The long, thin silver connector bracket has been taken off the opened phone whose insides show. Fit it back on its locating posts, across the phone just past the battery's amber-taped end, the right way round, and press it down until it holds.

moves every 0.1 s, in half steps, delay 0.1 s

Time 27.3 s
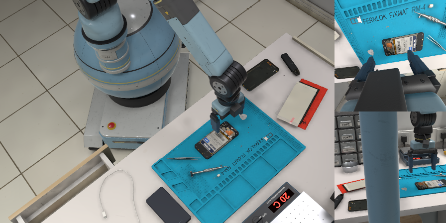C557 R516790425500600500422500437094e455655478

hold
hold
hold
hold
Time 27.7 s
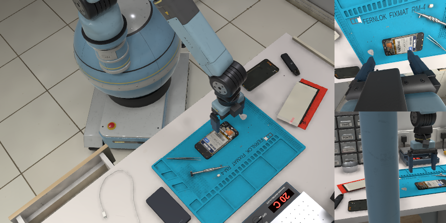C557 R516790425500600500422500437094e455655478

hold
hold
hold
hold
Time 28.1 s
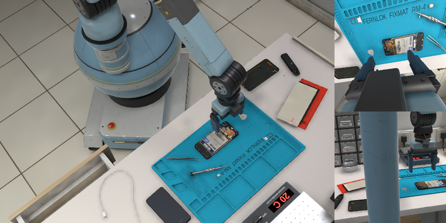C557 R516790425500600500422500437094e455655478

hold
hold
hold
hold
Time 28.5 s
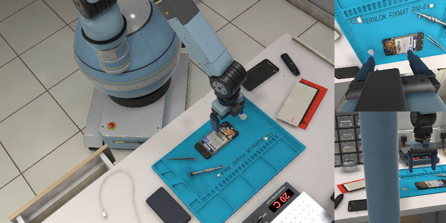C557 R516790425500600500422500437094e455655478

done
